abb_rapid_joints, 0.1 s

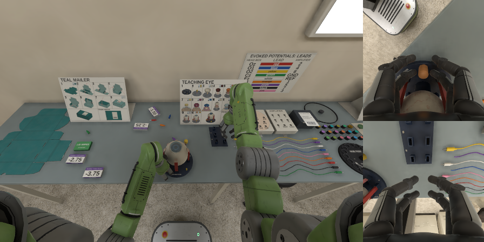R joints 6 11 72 17 125 140 -151, 551 -254 147, -15 0 -99, 1 -100 0, 18, tips 19 -17 147, 18 17 147, -18 17 146, -18 -17 146. L joints -16 -28 42 94 138 127 17, 392 94 33, 9 -9 -99, 70 71 0, 31, tips 18 24 146, 18 -23 147, -18 -23 147, -18 23 147. Torso joints 801. Base. Head 0 50. Camera 110 0 783, 64 0 -77, 0 -100 0
T_ROB_R: MoveAbsJ [6.2,11.1,71.8,17.5,124.6,140.3,-151.0], vmax, fine, tool0;
T_ROB_R: g_MoveTo 18.0;
T_ROB_R: Set_thumb [18.6,-17.0,146.6];
T_ROB_R: Set_index [18.4,17.1,146.6];
T_ROB_R: Set_middle [-18.4,17.3,146.2];
T_ROB_R: Set_ring [-18.4,-17.1,146.3];
T_ROB_L: MoveAbsJ [-15.8,-27.7,41.8,93.8,138.2,127.1,16.8], vmax, fine, tool0;
T_ROB_L: g_MoveTo 31.2;
T_ROB_L: Set_thumb [18.4,23.8,146.3];
T_ROB_L: Set_index [18.4,-23.4,146.8];
T_ROB_L: Set_middle [-18.4,-23.3,146.6];
T_ROB_L: Set_ring [-18.4,23.0,146.7];
Set_torso [800.6];
Set_base [0.0,0.0,0.0];
Set_head [0.0,50.0];

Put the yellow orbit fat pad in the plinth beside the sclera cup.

T_ROB_R: MoveAbsJ [6.8,12.2,70.8,17.2,124.7,140.1,-151.0], vmax, fine, tool0;
T_ROB_R: Set_index [18.4,17.0,146.6];
T_ROB_R: Set_middle [-18.4,17.6,146.2];
T_ROB_R: Set_ring [-18.4,-17.8,146.3];
T_ROB_L: MoveAbsJ [-15.9,-28.2,43.3,94.0,137.0,129.2,15.7], vmax, fine, tool0;
T_ROB_L: g_MoveTo 31.1;
T_ROB_L: Set_thumb [18.4,23.9,146.3];
T_ROB_L: Set_index [18.4,-23.6,146.7];
T_ROB_L: Set_middle [-18.4,-22.8,147.0];
T_ROB_L: Set_ring [-18.4,23.4,146.8];
Set_base [-0.1,0.0,0.0];
Set_head [-0.1,50.0];
